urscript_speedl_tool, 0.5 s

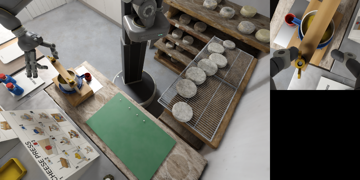R -461 618 513, 37 90 -21, -37 -6 -93, 63, tips 0 -44 169, 30 125 157, 0 42 172, -30 125 157. Base. Camera 856, 4 88 48, 100 -5 0

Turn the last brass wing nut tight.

speedl(in_tool([0.006, 0.037, 0.005, 0.00, 0.00, 0.00]), a=5)
rq_move(152)
set_thumb([0.000, 0.000, 0.000])
set_index([0.000, 0.000, 0.000])
set_middle([0.000, 0.000, 0.000])
set_ring([0.000, 0.000, 0.000])
set_base([0.000, 0.000, 0.000])
